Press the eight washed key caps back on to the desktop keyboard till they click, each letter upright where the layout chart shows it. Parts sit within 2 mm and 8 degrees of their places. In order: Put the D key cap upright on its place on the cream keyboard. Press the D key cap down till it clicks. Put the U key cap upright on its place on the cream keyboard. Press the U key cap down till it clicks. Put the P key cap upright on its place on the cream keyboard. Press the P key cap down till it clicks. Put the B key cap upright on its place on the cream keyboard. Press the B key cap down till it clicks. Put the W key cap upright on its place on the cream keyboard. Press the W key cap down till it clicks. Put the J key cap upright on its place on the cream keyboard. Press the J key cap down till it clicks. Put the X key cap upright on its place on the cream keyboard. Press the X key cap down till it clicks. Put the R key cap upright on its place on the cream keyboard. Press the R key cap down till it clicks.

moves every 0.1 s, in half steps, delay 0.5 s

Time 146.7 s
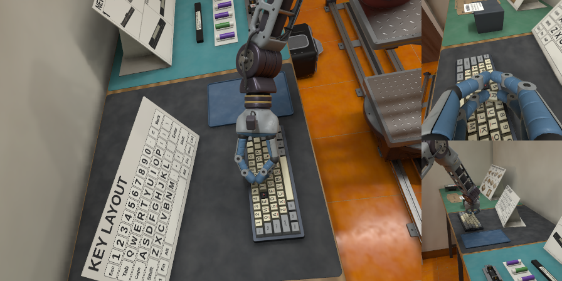C555 R488663334493563423400500509000t518492646i518505647m482516647r482488647e540560432

R500500500
hold
hold
R502504501
R502510501500502500500
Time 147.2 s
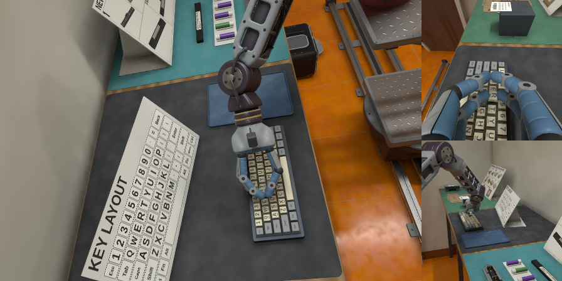C555 R491664327510564423401500488000t518492646i518505647m482516647r482488647e537567429

R502512501
R502510501500502500500
R502508501
R500504500t500501499
Rt500497500i500502500m500498499r500501499
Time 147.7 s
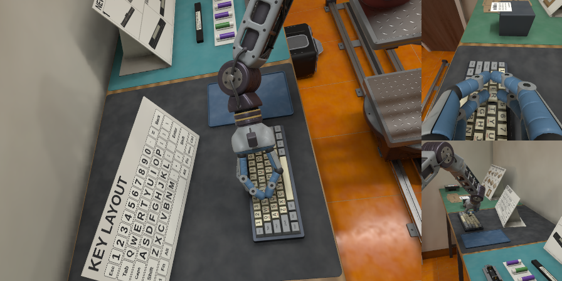C555 R491665328509563423401500488000t518492646i518505647m482516647r482488647e537567429

R500498500t500490500i500511500m500504499r500494499
R502496501501500498500t500486500i500517500m500507499r500490499
R505494502500500496500i500515500m500507500r500489499
R512494503500500491500r500493500
R517496505501500487500
